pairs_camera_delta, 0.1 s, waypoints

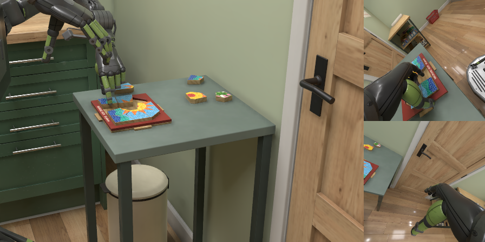R -211 -128 1084, -2 91 41, 99 -3 10, 96, tips 15 -12 123, 21 106 124, 4 106 125, -13 107 122, -28 104 102. L -220 -75 1599, 1 91 41, -31 -39 87, 47, tips 15 -4 125, 15 -89 126, 7 -44 70, -10 -40 62, -22 -40 56. Base. Camera 635, 2 -91 -41

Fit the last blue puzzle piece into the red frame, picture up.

R: position x=+0 y=+0 z=+0 rotation rx=+0.0 ry=+0.0 rz=+0.0 | L: position x=+10 y=-38 z=+19 rotation rx=-0.2 ry=-13.2 rz=-5.8 grip=+3 thumb thumb_x=+0 thumb_y=+2 thumb_z=+0 index index_x=+0 index_y=-2 index_z=+0 middle middle_x=+0 middle_y=+0 middle_z=+4 ring ring_x=+0 ring_y=+1 ring_z=+3 little little_x=+1 little_y=+0 little_z=+2 | base forward=+1 left=-1 turn_left=+0.0
